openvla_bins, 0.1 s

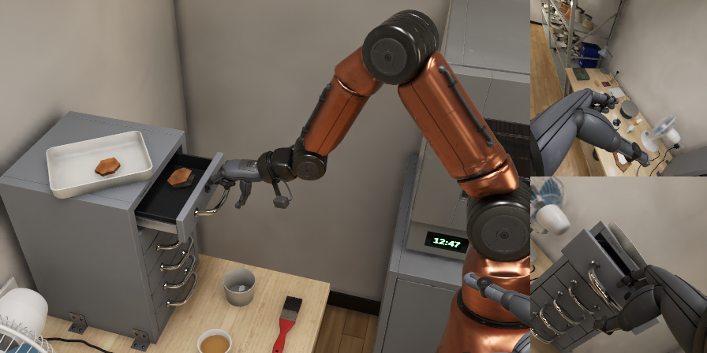R -88 41 1205, -42 64 64, -88 -46 -11, 40, tips 13 2 105, 13 74 106, 5 36 62, -9 34 55. L 178 137 538, -72 -8 69, 52 -71 46, 81, tips 13 10 103, 18 -89 104, 3 -89 105, -11 -90 102. Camera 817, -1 -78 -63

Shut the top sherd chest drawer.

115 126 131 128 128 131 137 128 128 128 128 129 128 128 128 128 128 128 128 128 128 128 128 128 128 255 128 128 128 128 128 128 128 128 128 128 128 128
